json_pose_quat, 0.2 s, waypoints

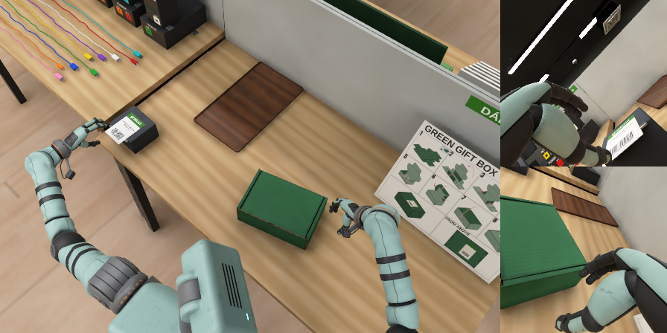R 570 -102 130, -20 21 -96, 73 68 -1, 56, tips 13 5 104, 18 74 105, 3 74 105. L 439 684 129, 76 -16 -64, -62 12 -77, 56, tips 13 -5 105, 17 -73 105, 4 -73 105. Base. Camera -36 -206 1356, 44 29 -85, 54 -84 -1
{"right": {"position": [0.570, -0.102, 0.130], "rotation": [0.135, -0.396, -0.907, -0.055], "gripper": 0.056, "thumb": [0.013, 0.005, 0.104], "index": [0.018, 0.074, 0.105], "middle": [0.003, 0.074, 0.105]}, "left": {"position": [0.439, 0.684, 0.129], "rotation": [0.268, -0.574, 0.699, -0.332], "gripper": 0.056, "thumb": [0.013, -0.005, 0.105], "index": [0.017, -0.073, 0.105], "middle": [0.004, -0.073, 0.105]}, "base": [0.000, 0.000, 0.000]}

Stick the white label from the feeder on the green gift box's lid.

{"right": {"rotation": [0.136, -0.396, -0.906, -0.055]}, "left": {"position": [0.445, 0.683, 0.109], "rotation": [0.267, -0.576, 0.699, -0.329], "middle": [0.003, -0.073, 0.106]}}
